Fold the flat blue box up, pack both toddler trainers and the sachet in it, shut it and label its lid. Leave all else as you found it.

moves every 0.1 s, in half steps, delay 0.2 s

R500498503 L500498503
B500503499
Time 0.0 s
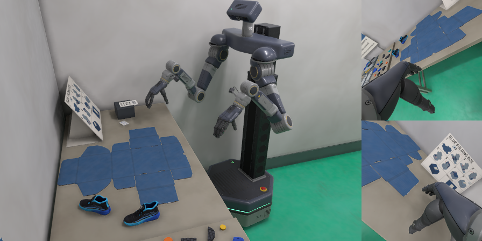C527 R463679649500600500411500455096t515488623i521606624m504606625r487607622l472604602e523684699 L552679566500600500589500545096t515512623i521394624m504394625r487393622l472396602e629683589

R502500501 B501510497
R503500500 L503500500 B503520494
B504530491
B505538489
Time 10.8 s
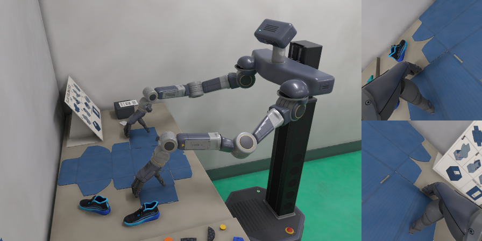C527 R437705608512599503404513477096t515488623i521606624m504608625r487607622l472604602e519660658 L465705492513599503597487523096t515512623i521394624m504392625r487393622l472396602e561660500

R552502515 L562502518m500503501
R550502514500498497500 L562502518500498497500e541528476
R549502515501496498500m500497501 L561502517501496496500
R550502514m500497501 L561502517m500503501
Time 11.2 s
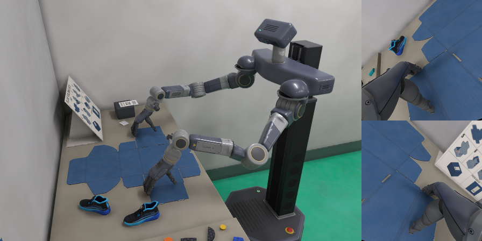C527 R447704611512599503404513476096t515488623i521606624m504608625r487607622l472604602e523664667 L477705496512599503596488525096t515512623i521394624m504392625r487393622l472396602e571669494

R550502514500498497500m500496501 L561504517501498498500m500504501
R550502514501498496500e519512528 L561504517501498498500
R546504513501498496500e517508524 L556502516501498496500
R529504508 L535502510501498496500
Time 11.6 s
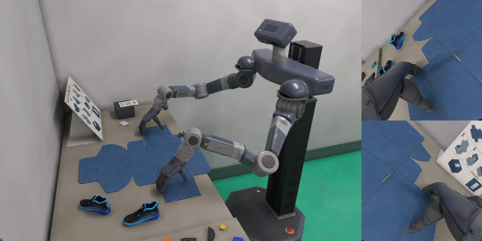C527 R458704614512599503404512474096t515488623i521606624m504607625r487607622l472604602e529669674 L490705499512599503596488527096t515512623i521394624m504392625r487393622l472396602e581675490

Lm500504500
Rm500496500
hold
B499500500
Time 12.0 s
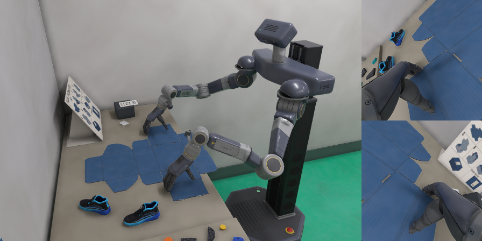C527 R462704615512599503404513473096t515488623i521606624m504607625r487607622l472604602e531670678 L496705501512599503595487528096t515512623i521394624m504393625r487393622l472396602e586679489

Rm500496501 Lm500503501 B490500500
L504502501 B475500500
B462500501
Rm500493502 Lm500506502 B458500501
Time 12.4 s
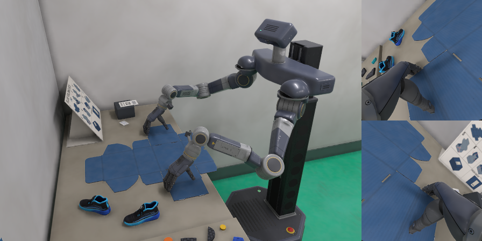C527 R464705615512599503405513473096t515488623i521607624m504609624r487607622l472604602e533670678 L497705501512599503595487528096t515512623i521393624m504392624r487393622l472396602e587678489

R509502502 B464500500
Rm500498501 Lm500501501 B479500500
R491506498501498498500m500502500 Lm500498500
Rm500503499 Lm500497499
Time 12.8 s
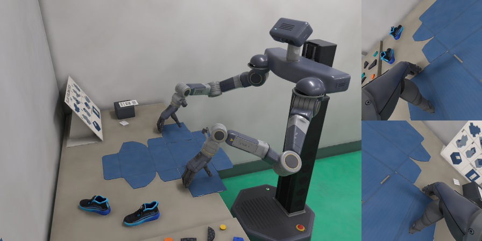C527 R483704621513599503405513473096t515488623i521606624m504603626r487607622l472604602e549670683 L516704506513599504595487528096t515512623i521394624m504397626r487393622l472396602e604679494

R496504499m500505499
Rm500507499 Lm500494499
Rm500508500 Lm500493499
Rm500507500
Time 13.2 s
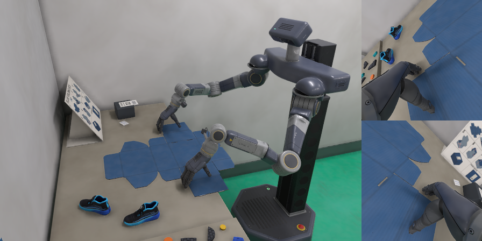C527 R481705620513599504405513472096t515488623i521606624m504602625r487607622l472604602e550670683 L514704506513599504595487528096t515512623i521394624m504398625r487393622l472396602e604678494

Lm500495500
Rm500505500
hold
Lm500498500
R496492499496494505500t500508501i500492501m500492500r500492500l500494503 L497482510499506502500
R490476497491484511500t500512501i500488501m500487500r500488500l500491505 L489452530499520504500
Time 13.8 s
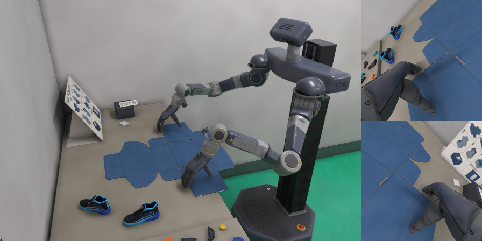C527 R481704620513599504405513472096t515488623i521606624m504607625r487607622l472604602e550670683 L515704506513599504595487528096t515512623i521394624m504392625r487393622l472396602e605678494

R487468497488478516500t500513501i500487501r500488500 L490448555501528506500m500502500
R486472495487474520500t500513500i500488500m500488500r500488500l501494503 L497474582501528506500
R486480492487472520500t500513500i500488500m500488500r500488500l501492503 L500498594501528506500e485508516
R483482489485472519500t500513500i500489500m500488500r500488500l501490502 L501508597501528506500m500501500e486510517
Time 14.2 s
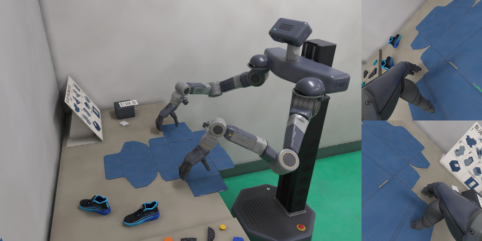C527 R479701619505600499408504462082t515499624i521594625m504597625r488596622l472597606e552671685 L513697512510599502598489516096t515512623i521394624m504391625r487393622l472396602e602676494

R483484486485474519500t500506500i500495500m500488500r500490500l500490501 L501508597501526506500e484510521
R487486485487474520500t500504500i500495500m500495500r500495500l500495500 L500508598502526507500e482510524
R487486485486474522500t500503500i500496500m500495500r500497500l500495500 L501508597502528507500
R485486483484472521500t500499500i500499500m500499500 L501508597501528506500
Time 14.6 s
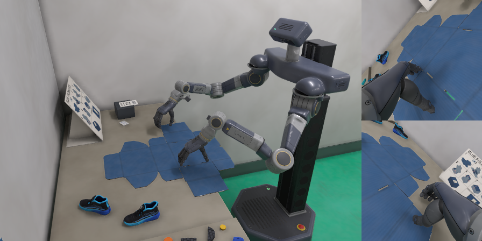C527 R474697616491599488418486444055t515513624i521581626m504583625r488582622l473585609e555674687 L512698533506600500600494495096t515512623i521394624m504393625r487393622l472396602e598678499

R485488483485472519500t500507499i500496499m500496499l500497500 L501516590501524506500
R485486483487472520500t500502500i500499500m500499500r500499500 L501530580501522506500
R486486482487474520500t500507500i500496500m500498500 L503538555500516503500
R486488482487474520500t500498500i500501500m500501500 L504538521500506503500e508514506
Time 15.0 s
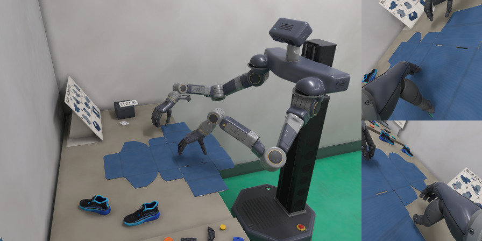C527 R470694612480595474435468431049t515514624i521578625m504579625r488579622l473581609e557678686 L512701555502600500597498475096t515512623i521394624m504393625r487393622l472396602e594680505

R486492482486472522500t500498500i500501500 L504528501
R487498485486472522500 Lm500500501
R487506485487472520500 L504518498
R488514486487472520500
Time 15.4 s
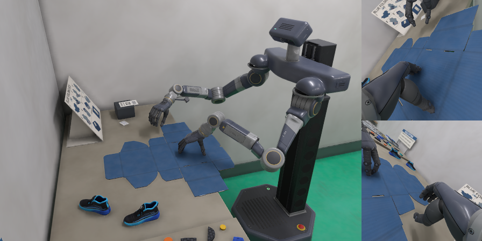C527 R466691608473587460457451424046t515517624i521577625m504578625r488578622l473580609e556680681 L512706562498600500595502468096t515512623i521394624m504393624r487393622l472396602e595683507

R490520487487472520500 Lm500501502
R493524489487474520500
R495520491489480517500
Lm501501502
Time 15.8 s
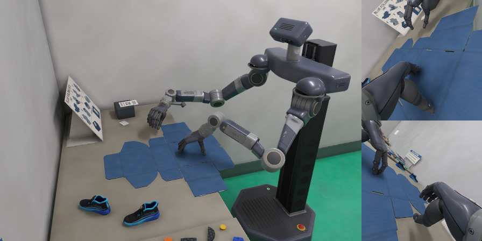C527 R464693605470578445481439423047t515516624i521578625m504578625r488578622l473580609e553682673 L512706562497600500595503468096t515513623i521394624m504393624r487393622l472396602e595683507

hold
Lt501499500
hold
hold
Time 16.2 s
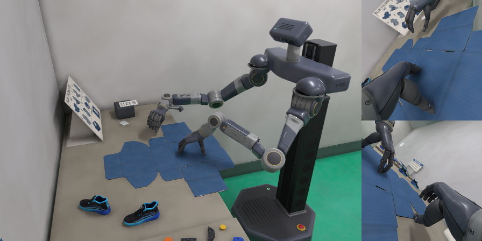C527 R463696603470573438493434425047t515516624i521578625m504578625r488578622l473580609e551681670 L512706562497600500595503468096t515513623i521394624m504394625r487393622l472396602e595683507

R500500500500498500500
R500502500
hold
hold
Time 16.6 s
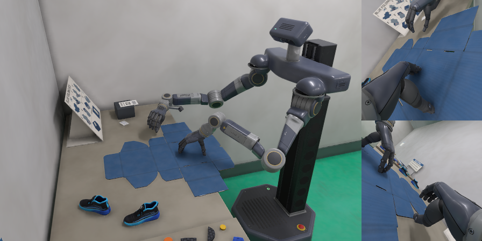C527 R463696603470573438493434425047t515516624i521578625m504578625r488578622l473580609e551681669 L512706562496600500595503468096t515513622i521394624m504393625r487393622l472396602e595683507

hold
Lt501498500
hold
Lt502497501
Lt502495502
L504520498497500498500t502494502
L506518499493500512500t502493502
L508518499490500523500t502494501
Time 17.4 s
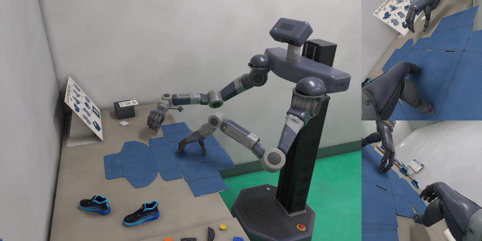C527 R463696603470573438494434425047t515516624i521578625m504578625r488578622l473580609e550681669 L512706562497600500595503468096t515513622i521394624m504393625r487393622l472396602e595683507

L510518500491500528500t501494501
R499500494 L508518499493500525500t501495501m500501500
R496502482 L503518500497500513500
R496504472
